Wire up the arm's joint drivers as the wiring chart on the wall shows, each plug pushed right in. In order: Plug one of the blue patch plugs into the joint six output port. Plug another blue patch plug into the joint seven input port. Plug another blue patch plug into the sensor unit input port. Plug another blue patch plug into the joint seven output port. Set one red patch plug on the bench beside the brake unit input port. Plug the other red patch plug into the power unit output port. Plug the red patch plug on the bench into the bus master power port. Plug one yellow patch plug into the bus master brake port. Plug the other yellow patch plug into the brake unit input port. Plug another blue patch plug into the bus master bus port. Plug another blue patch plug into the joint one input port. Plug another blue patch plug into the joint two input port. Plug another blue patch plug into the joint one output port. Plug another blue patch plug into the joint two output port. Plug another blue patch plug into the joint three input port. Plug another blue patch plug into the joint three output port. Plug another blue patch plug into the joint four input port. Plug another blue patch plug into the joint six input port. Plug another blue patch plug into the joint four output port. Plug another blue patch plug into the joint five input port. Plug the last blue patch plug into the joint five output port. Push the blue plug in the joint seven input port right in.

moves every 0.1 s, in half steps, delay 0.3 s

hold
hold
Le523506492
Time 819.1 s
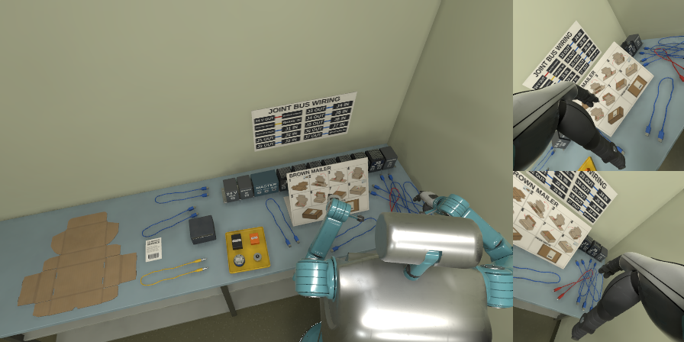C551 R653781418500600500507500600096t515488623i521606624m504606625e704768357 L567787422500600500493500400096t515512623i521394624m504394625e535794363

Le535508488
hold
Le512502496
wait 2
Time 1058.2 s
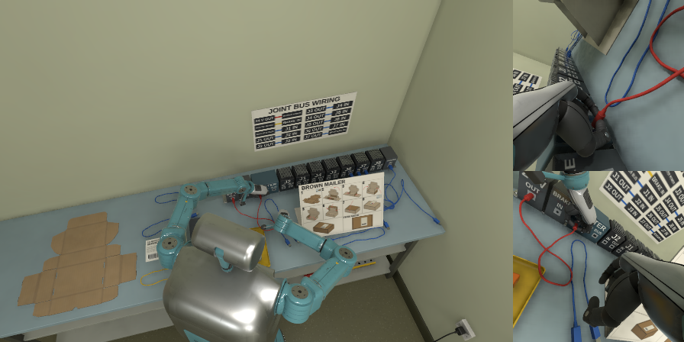C551 R518851447499600500520500598016t517525606i517569607m506543574e571802378 L491866502494595530401500483002t518466606i519443608m506455563e414789451

Lt501488494i503513491
Lt501481489i504519486
L497500508t502479488i505521484
L495500511t502478488i505522484
L492500514
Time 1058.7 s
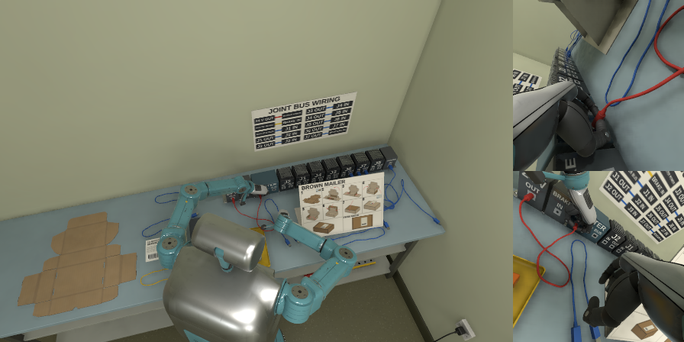C551 R518851447499600500520500598016t517525606i517569607m506543574e571802378 L491866502494595530401500483001t518466606i518443608m506455563e415789451

L490500517502498501500
L488498521
L488498524
L487498525503498500500
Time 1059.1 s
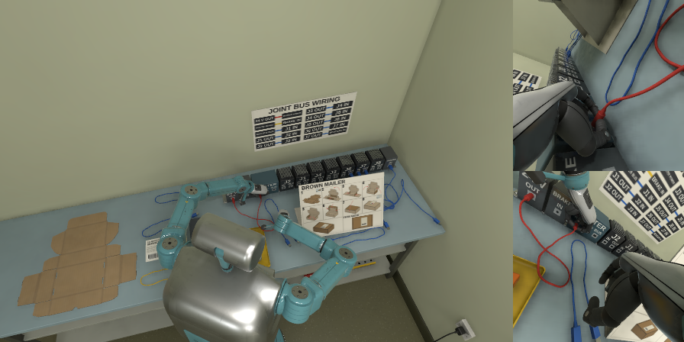C551 R518851447499600500520500598016t517525606i517569607m506543574e571802378 L490866502494595529401499483001t519465605i519443608m506455563e415790451

L487498522
Lt502479486i505522484
L488496521
L493498510
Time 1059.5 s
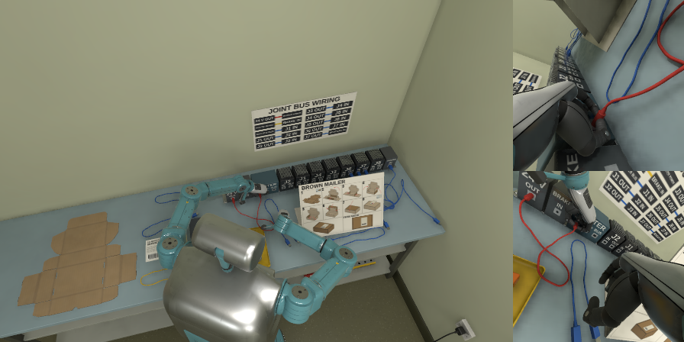C551 R518851447499600500520500598016t517525606i517569607m506543574e571802377 L490866504494595530401499483000t519464605i519443608m506455563e415790450

L497498500498498499500e498490503
L498498499
hold
L499498502
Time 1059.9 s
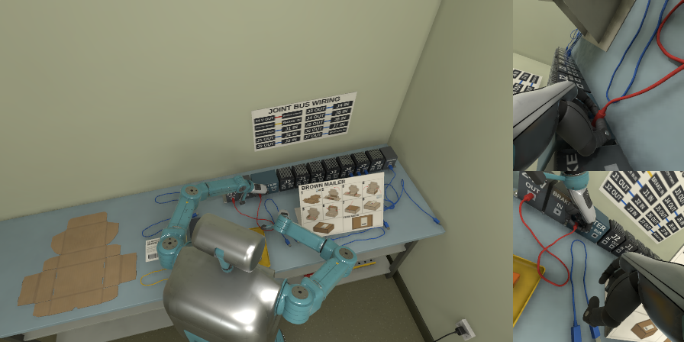C551 R518851447499600500520500598016t517525606i517569607m506543574e571802378 L490866504494595531401500483000t519464605i519443608m506455563e415790451

L499498502
Lt502484491i504518489
Lt500494497i501507497
Lt500501500i500500501
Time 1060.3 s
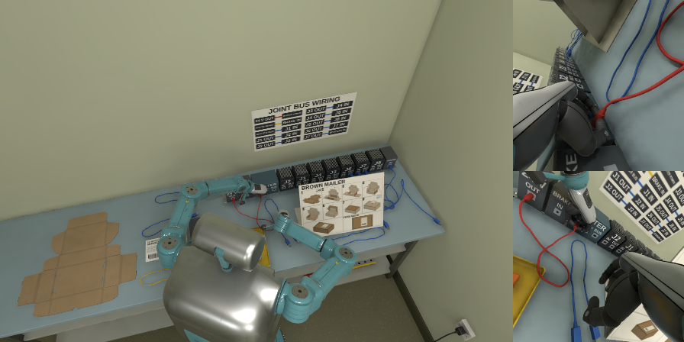C551 R518851447499600500520500598016t517525606i517569607m506543574e571802378 L490866504495595530401500483000t519464605i518443608m506455563e415789451

Lt500501500i500499500
Lt500502500i500498499
Li500498499
Lt500506500i499494499m500500502
Lt499510500i499491499m500500503
Lt499507500i499493499m500501509
Lt499502501i500497500m500501507
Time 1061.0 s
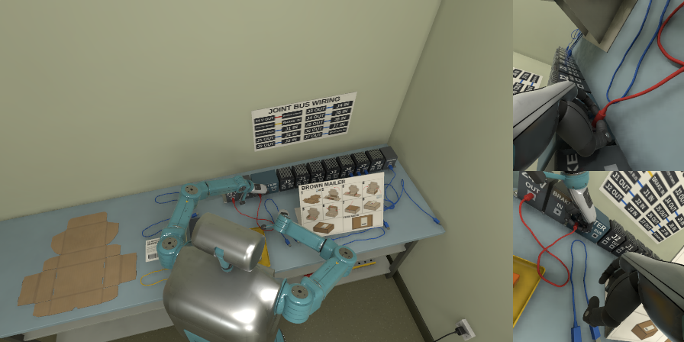C551 R518851447499600500520500598016t517525606i517569607m506543574e571802378 L490866504495595530402500483004t519467606i518440609m506455563e415789451

Lm500500511
L500494500m500500509
R500498500 L500488497m500499508
R500496500 L502478494497500500500m500499505
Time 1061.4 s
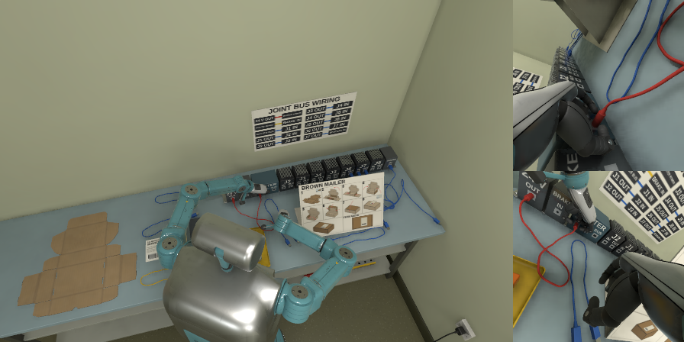C551 R518851447499600500520500598016t517525606i517569607m506543574e571802378 L490866504495595530402500483016t518475606i517432608m506457570e415789451

R497494500 L502470487497504500500m500499503
R493492500 L497458476496512499500m500500501
R488488499 L492448463496520499500m500502497
R481488499 L485440448493532500500
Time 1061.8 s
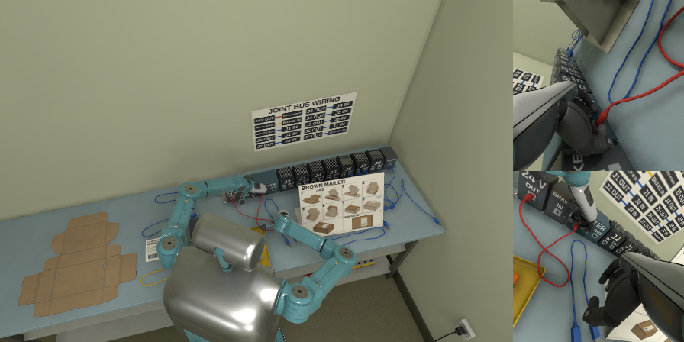C551 R518851447499600500520500598016t517525606i517569607m506543574e571802378 L490863503494595530401500483014t517474607i517432608m506456579e414787451

R474488499 L483434437490542500500m500500495
R468488500 L480432427487552501500
R468488500 L478430423486556502500e461478497
R471490499e485494518 L481438430488552504500m500500499
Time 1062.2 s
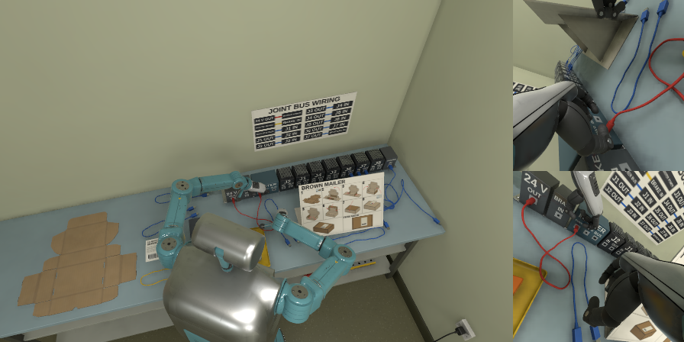C551 R515849447499600500520500598016t517525606i517569607m506543574e570802379 L489853495499596527400500497014t517474607i517432608m506457578e406782452

R476490500 L486448441489542505500
R483494500 L488464458490530503500
R488498499 L492476473493520503500
L496488485497512500500
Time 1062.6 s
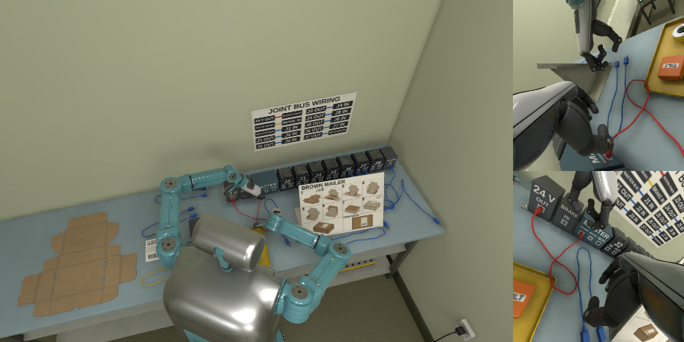C551 R509846446499600500520500598016t517525606i517569607m506543574e566802383 L485839480506598519406499534014t517474607i517432608m506456575e397777452

hold
R500500500
hold
B499501500
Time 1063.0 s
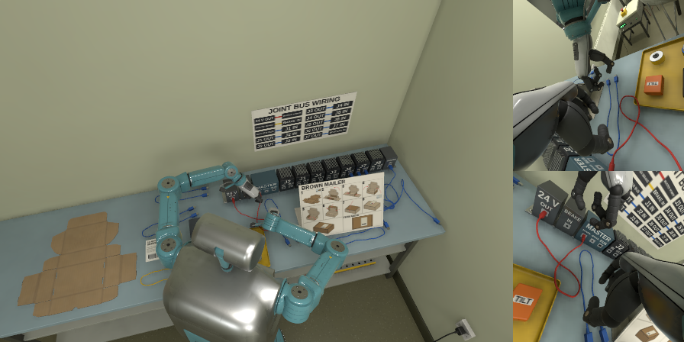C551 R506845446499600500520500598016t517525606i517569607m506543574e565801385 L483833473508599514413500550014t517474607i517432608m506457575e396776451

B494504501
B485509504
B475516506
B465522508
B457527509
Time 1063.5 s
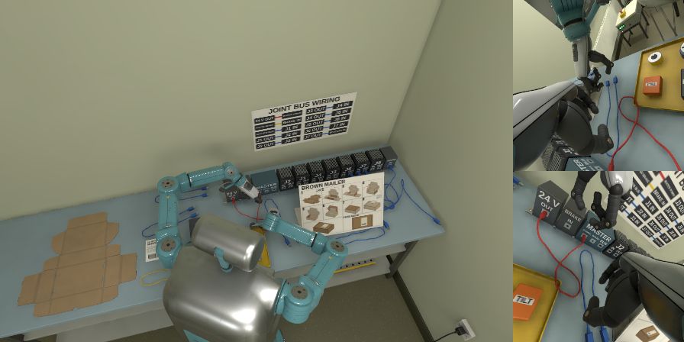C551 R505845446499600500520500598016t517525606i517569607m506543574e563801384 L482833472507599513413500550014t517474607i517432608m506457575e395776451

B452530511
B448532512
B447533512
B449533511
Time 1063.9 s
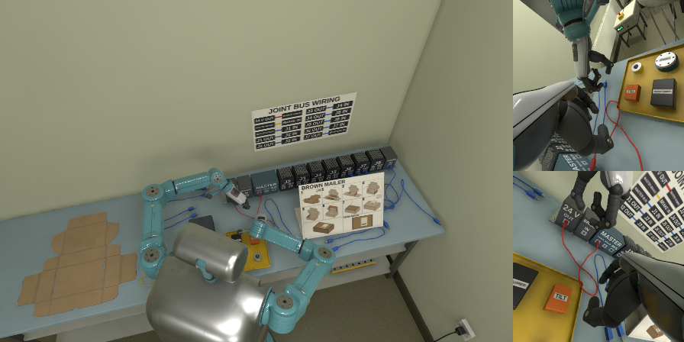C551 R488845437499600500518500598016t517525606i517569607m506543574e548801377 L465833463507599513412500548014t517474607i517432608m506457575e379776439

B452530511
B457526510
B465522508
B474517506
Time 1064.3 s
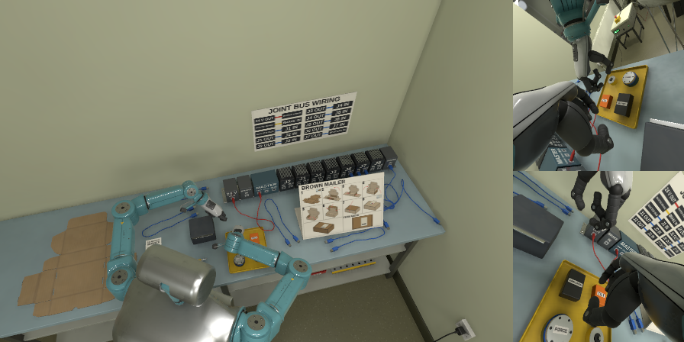C551 R462845422500600500514500599016t517525606i517569607m506543574e524801364 L437833447507599514410500544014t517474607i517432608m506457575e352776420

L502502504499500502500 B484511503
B494504501
hold
hold
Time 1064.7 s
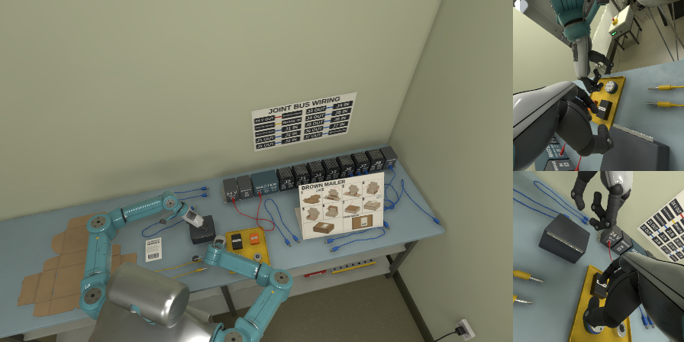C551 R444845411500600500512500599016t517525606i517569607m506543574e508801355 L419833435507599514409500542014t517474607i517432608m506457574e334776406

hold
hold
hold
hold
